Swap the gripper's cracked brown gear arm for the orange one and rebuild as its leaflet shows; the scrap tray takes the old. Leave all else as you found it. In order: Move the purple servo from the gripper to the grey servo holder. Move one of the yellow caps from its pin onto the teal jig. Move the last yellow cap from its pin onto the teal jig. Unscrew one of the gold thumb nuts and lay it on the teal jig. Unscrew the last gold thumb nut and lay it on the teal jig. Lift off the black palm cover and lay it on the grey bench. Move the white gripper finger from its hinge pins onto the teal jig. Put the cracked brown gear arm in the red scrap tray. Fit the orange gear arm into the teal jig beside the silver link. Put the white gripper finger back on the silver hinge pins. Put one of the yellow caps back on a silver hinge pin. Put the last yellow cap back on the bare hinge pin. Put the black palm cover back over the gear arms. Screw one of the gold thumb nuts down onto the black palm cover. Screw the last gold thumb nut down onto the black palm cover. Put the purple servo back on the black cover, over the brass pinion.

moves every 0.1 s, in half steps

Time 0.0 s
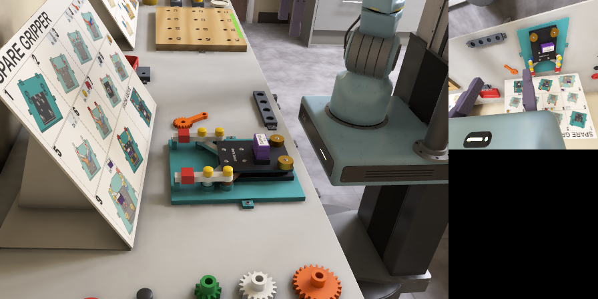C534 R531566435500600500511500401072e584505497

R500500500500500500474
R497510494
R494524483
R488546465
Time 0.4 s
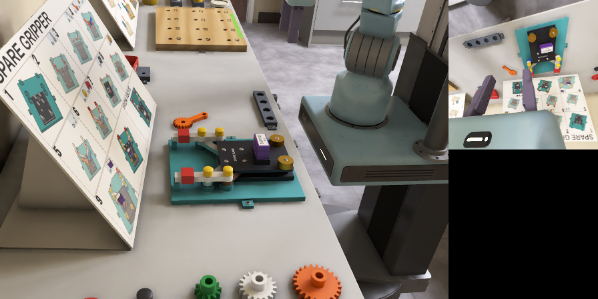C534 R530570433500600500512500401046e583506496

R484568449
R479582440
R479586438
R479586438
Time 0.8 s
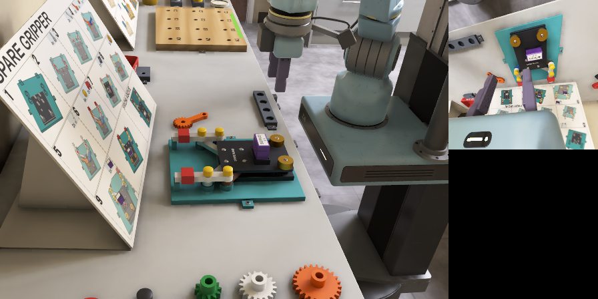C534 R526587420500600500512500401046e576511482

R479584438
R482570448
R487552461
R492528479
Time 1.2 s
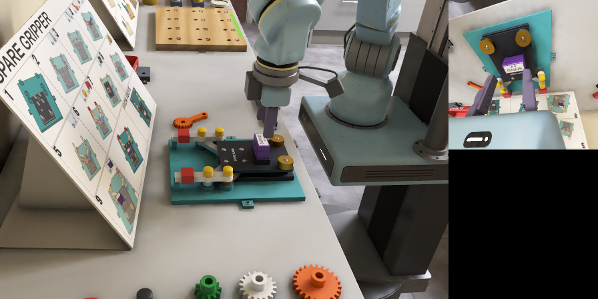C534 R522601410500600500512500401046e570519470

R497510492
hold
hold
R500502500
R500516500
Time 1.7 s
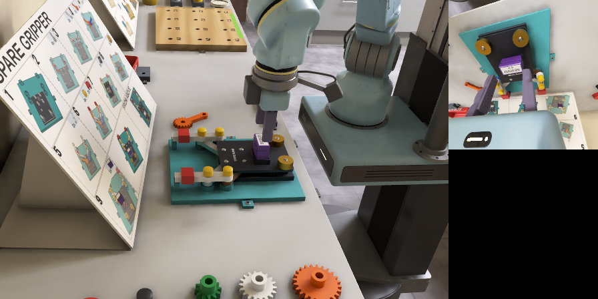C534 R522602409500600500512500401046e569520469

R500530500
R500536500
R498532500500500500485
R498520502
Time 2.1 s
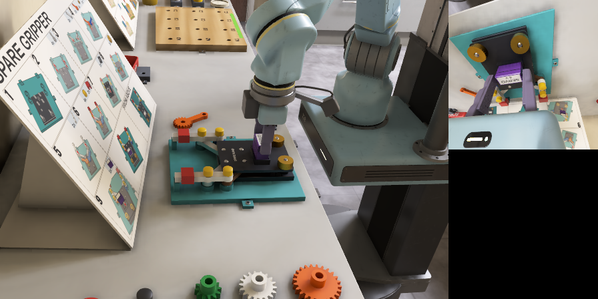C534 R522608409500600500512500401046e568522467

hold
R500502502
R500502500
hold
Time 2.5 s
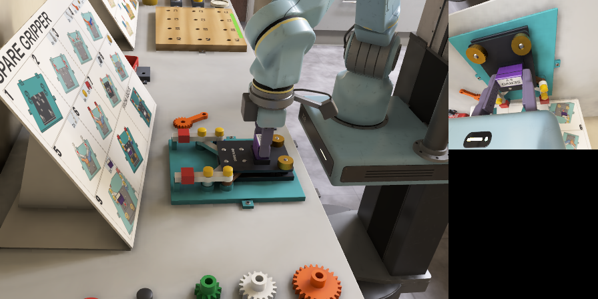C534 R522609410500600500512500401039e568522467

hold
R500496500500500500490
R500488500
R500478500
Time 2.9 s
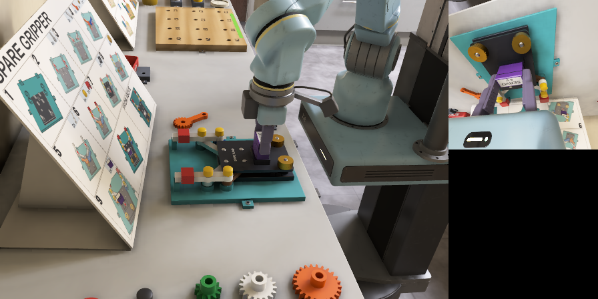C534 R522608410500600500512500401039e568522467

R500474500
R500470500
R500470498
R500480498
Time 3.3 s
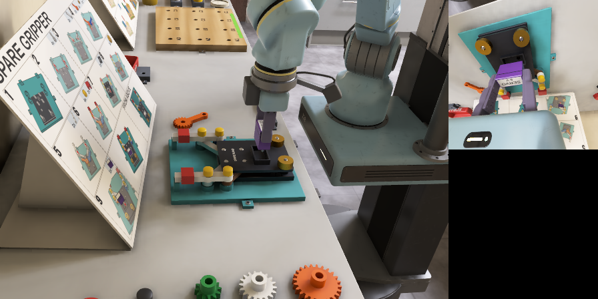C534 R522601410499600500512500401039e569520469

hold
hold
hold
R490498515
R478498535
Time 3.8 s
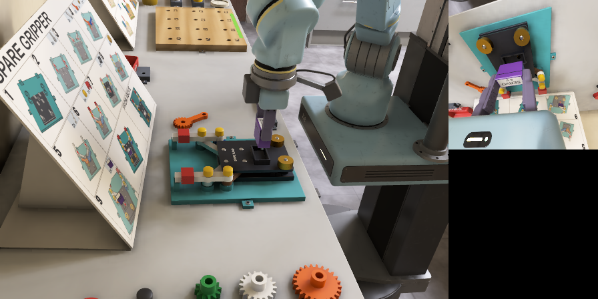C534 R521601411500600500512500401039e569520470

R458494559
R444494577
R438494588
R438492590
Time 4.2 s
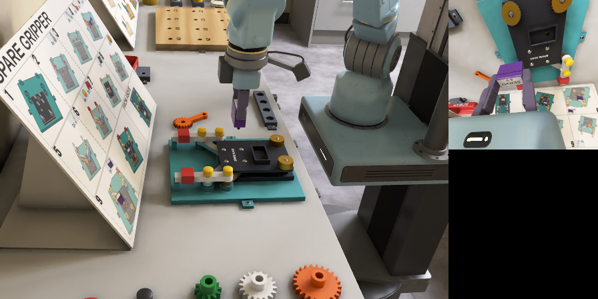C534 R510600427500600500512500401039e565517478

R438492590
R438492588
R438492590500500500500
R438492590
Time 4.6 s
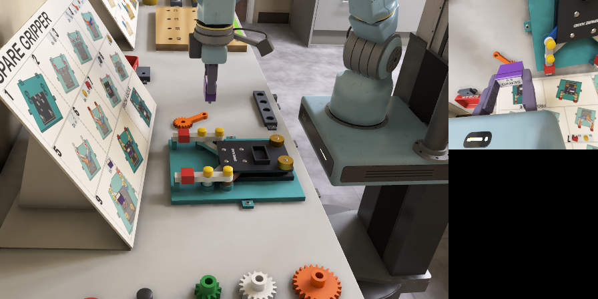C534 R497598446500600500512500401039e561515486

R436494590e477502525
R436494590
R436494590
R438492590
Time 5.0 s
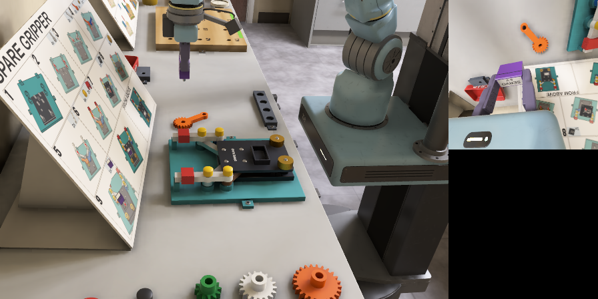C534 R485597463500600500512500401039e555516492

R438492590
R438492590
R436494590
R438496588
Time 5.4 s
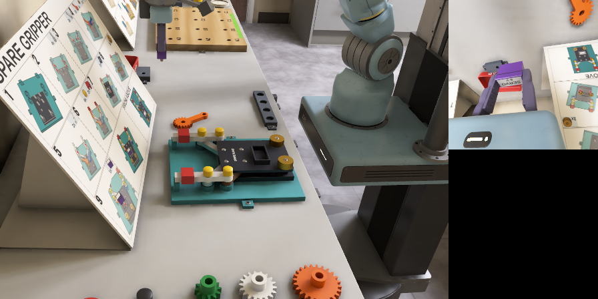C534 R470595486500600500512500401039e547518498

R441500581
R450512570
R465538548
R481562526
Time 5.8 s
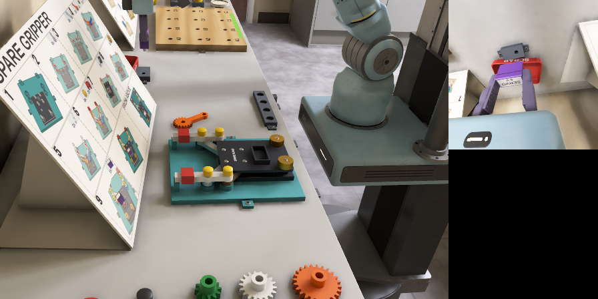C534 R460599501500600500512500401039e538523503

R493564509
R500546502
R502524500
hold
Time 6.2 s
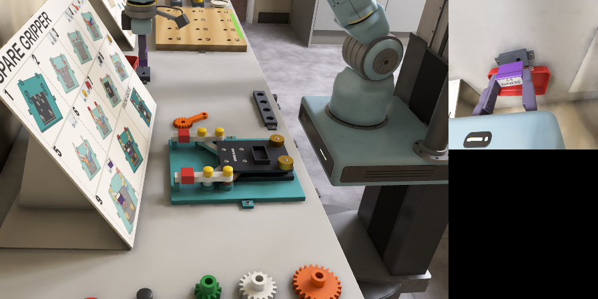C534 R459609502500600500512500401039e534526503

hold
hold
R500504500
R500510500
R500514500
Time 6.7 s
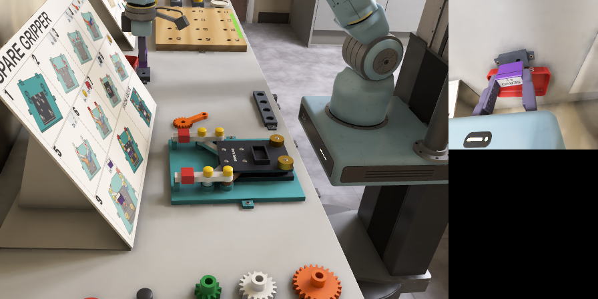C534 R459610502500600500512500401039e534526503

R502514500
R502514500
R500514500
R500510500
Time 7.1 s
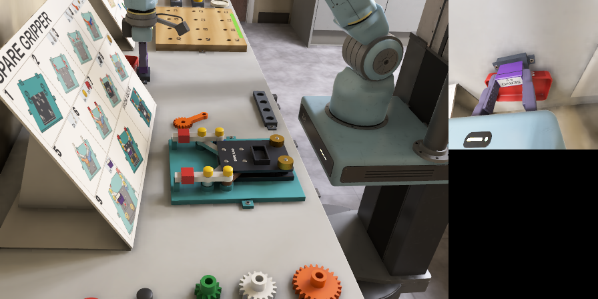C534 R459613502500600500512500401039e533527503

hold
hold
R498500500500500500510
R500500500500500500507
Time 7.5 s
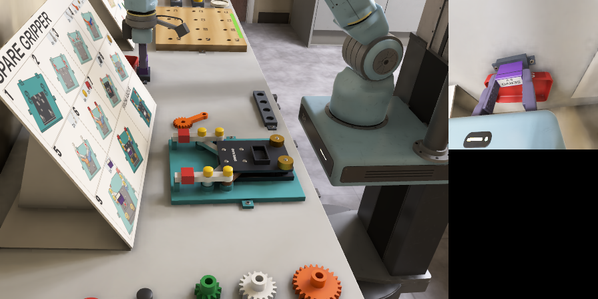C534 R459614502500600500512500401039e533527503

R500500500
hold
R500492498
R500478496
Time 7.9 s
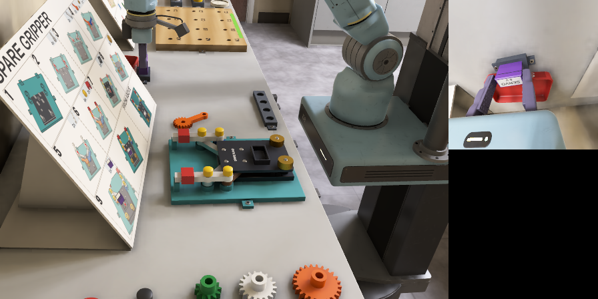C534 R459614502500600500512500401046e533527503

R501458494
R505442487
R515446470500500500476
R528470442
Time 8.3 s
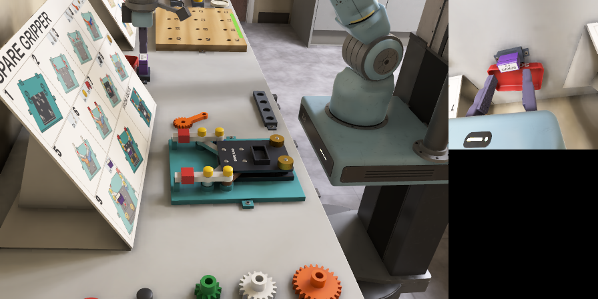C534 R460603498499600500512500401046e537524502

R539492421
R546502406
R549506400e531492454
R549506398
